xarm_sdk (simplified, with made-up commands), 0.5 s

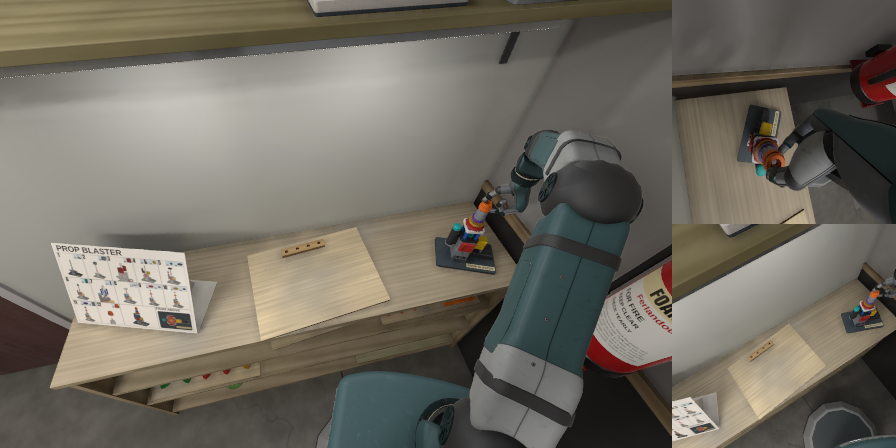R 677 -155 285, 30 52 -80, -40 -69 -60, 14, tips 15 26 124, 15 66 126, 6 43 69. Base. Head 11 51. Camera 13 187 927, 62 12 -78, 19 -98 0
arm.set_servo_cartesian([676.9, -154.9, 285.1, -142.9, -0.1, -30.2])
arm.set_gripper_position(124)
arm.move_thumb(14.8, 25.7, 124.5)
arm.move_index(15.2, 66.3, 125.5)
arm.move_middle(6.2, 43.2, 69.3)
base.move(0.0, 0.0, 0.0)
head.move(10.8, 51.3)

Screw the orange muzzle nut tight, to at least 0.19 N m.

arm.set_servo_cartesian([673.2, -146.1, 283.6, -143.1, -0.1, -81.6])
arm.set_gripper_position(3)
arm.move_thumb(17.6, 32.3, 123.3)
arm.move_index(16.3, 60.3, 123.8)
arm.move_middle(6.1, 43.4, 69.8)
base.move(0.1, 0.0, 0.0)
